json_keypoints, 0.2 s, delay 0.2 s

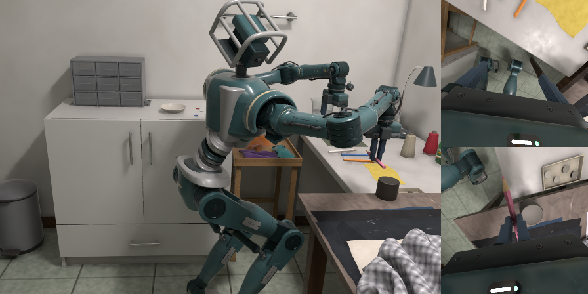R 359 -392 933, 0 1 -100, 95 -32 0, 12. L 409 -73 960, 0 0 -100, 0 -100 0, 110. Base. Camera -600 -1362 1416, 35 87 -35, 93 -37 4
{"right": {"points": [358.7, -392.5, 1052.9, 344.2, -386.5, 932.9, 374.1, -396.7, 932.9]}, "left": {"points": [409.2, -72.6, 1079.8, 409.4, -137.6, 959.8, 409.4, -7.6, 959.9]}, "base": [0.0, 0.0, 0.000]}

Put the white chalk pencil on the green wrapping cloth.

{"right": {"points": [359.4, -392.4, 1052.7, 346.0, -386.9, 932.7, 373.2, -396.2, 932.7]}, "left": {"points": [410.1, -72.4, 1079.4, 410.1, -137.4, 959.4, 410.1, -7.4, 959.4]}, "base": [109.9, 17.8, 0.002]}
